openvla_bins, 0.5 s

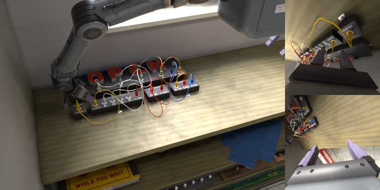R 638 -223 1343, -53 70 49, 84 34 42, 94. L -257 13 1302, 32 34 88, -83 -35 44, 46. Base. Camera 897, 0 -79 -62

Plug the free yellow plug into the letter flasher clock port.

128 128 128 128 128 128 255 130 96 65 92 114 146 255 128 128 128
